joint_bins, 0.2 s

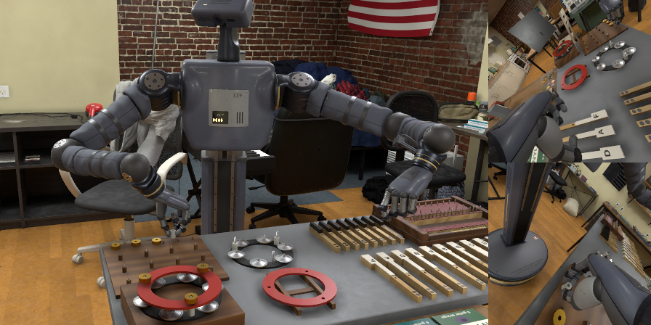R joints 39 49 -50 110 94 -83 -69, 387 -162 35, 0 0 -100, -44 90 0, 7, tips 15 35 124, 24 57 125, 6 58 125, -10 41 61, -21 40 55. L joints 55 63 -46 79 102 -75 -53, 559 385 132, 0 0 -100, -50 87 0, 31, tips 16 -15 107, 16 -79 108, 6 -44 74, -9 -40 66, -21 -39 59. Torso joints 672. Base. Camera 1655 -98 584, -96 9 -27, 9 100 3

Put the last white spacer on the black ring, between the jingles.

128 128 128 128 128 128 128 8 128 128 128 128 128 128 128 128 128 128 128 128 128 128 128 128 128 128 128 128 128 128 81 128 128 128 128 128 128 128 128 128 128 128 128 128 128 128 128 128 128 128
